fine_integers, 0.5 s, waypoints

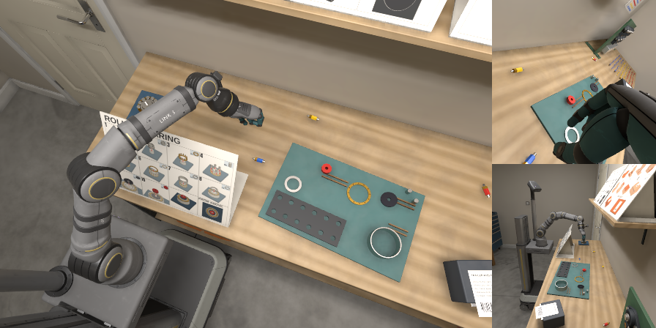R 556 -243 1085, 5 -1 -100, 20 -98 2, 14, tips 12 21 104, 13 58 106, 5 37 62. Base. Camera 159 -424 1871, 32 18 -93, 36 -93 -5
55552,-24335,108507,31065,3135,696,1390,1232,2089,10405,1252,5799,10565,519,3677,6227,0,0,0

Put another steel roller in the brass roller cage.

55584,-24413,108471,31071,3138,693,1390,1224,2086,10400,1244,5766,10563,535,3696,6196,-77,-15797,74
